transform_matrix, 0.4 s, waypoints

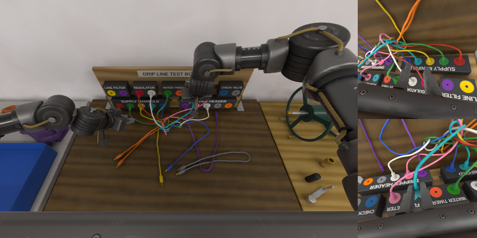R 594 -63 208, 45 4 -89, -9 100 0, 14. L 520 221 174, 58 -32 -75, 48 88 0, 28. Base. Head 0 54. Camera 123 -1 724, 58 0 -81, 0 -100 0
right matrix: -0.890 -0.094 0.447 0.594 -0.085 0.996 0.040 -0.063 -0.449 -0.003 -0.894 0.208; gripper: 0.014
left matrix: -0.656 0.477 0.584 0.520 0.357 0.879 -0.316 0.221 -0.664 0.001 -0.747 0.174; gripper: 0.028
base: 0.000 0.000 0.000
head: -0.001 0.948

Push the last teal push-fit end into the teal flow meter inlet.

right matrix: -0.886 -0.005 0.463 0.644 -0.010 1.000 -0.008 -0.089 -0.463 -0.011 -0.886 0.172; gripper: 0.000
left matrix: -0.657 0.477 0.584 0.520 0.357 0.879 -0.316 0.221 -0.665 0.001 -0.747 0.174
